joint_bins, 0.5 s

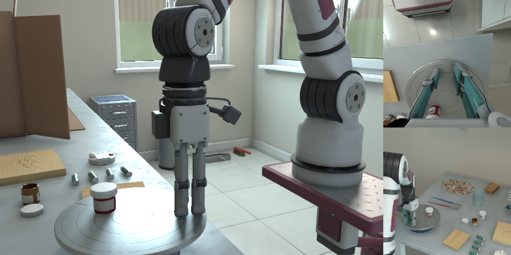R joints -10 23 13 112 -6 46 33, 781 159 81, 0 1 -100, 13 99 1, 30. Torso joints 245. Camera 993 658 319, -40 -89 -23, -91 41 -1

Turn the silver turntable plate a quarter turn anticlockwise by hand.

153 126 143 133 122 126 48 65 128
